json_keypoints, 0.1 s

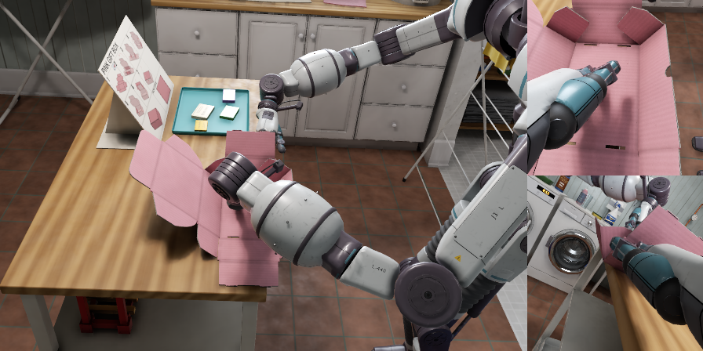R 571 -262 818, 8 46 -88, 16 87 47, 34, tips 73 128 92, 38 177 120, 7 187 128. L 582 105 880, -47 12 -87, -36 87 32, 35, tips 73 -128 91, 37 -177 119, 7 -189 126. Base. Camera 647 1052 1772, -4 -79 -61, -100 1 6
{"right": {"points": [561.6, -317.0, 924.3, 567.1, -285.1, 805.6, 575.7, -238.2, 830.9], "thumb": [72.8, 127.7, 92.1], "index": [37.9, 177.2, 119.8], "middle": [6.6, 187.1, 128.4]}, "left": {"points": [638.7, 90.6, 984.7, 572.1, 129.3, 888.7, 592.2, 81.2, 871.2], "thumb": [73.2, -128.1, 91.4], "index": [37.5, -177.3, 119.4], "middle": [6.5, -189.4, 125.8]}, "base": [0.0, 0.0, 0.000]}

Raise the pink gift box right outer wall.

{"right": {"points": [575.5, -282.9, 954.4, 577.6, -269.5, 831.8, 587.2, -217.4, 850.6], "thumb": [71.9, 127.7, 91.8], "middle": [5.6, 192.0, 122.5]}, "left": {"points": [640.0, 86.2, 972.0, 571.5, 124.9, 879.2, 585.3, 90.7, 863.4], "thumb": [72.8, -128.6, 91.5], "index": [37.5, -177.7, 118.8], "middle": [0.0, -177.4, 137.3]}, "base": [-0.1, 0.0, 0.000]}
